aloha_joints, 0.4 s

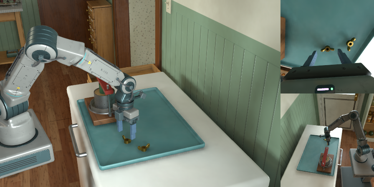R joints -109 -38 -127 114 -41 50 -9, 455 -226 55, -1 0 -100, 24 -97 0, 70. Torso joints 541. Camera -45 -1282 826, 42 79 -45, 88 -48 -2
[-1.908, -0.667, -2.211, 1.985, -0.714, 0.866, -0.150, 0.64, 0.541]

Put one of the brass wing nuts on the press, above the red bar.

[-1.912, -0.738, -2.222, 2.004, -0.815, 0.822, -0.086, 0.64, 0.542]
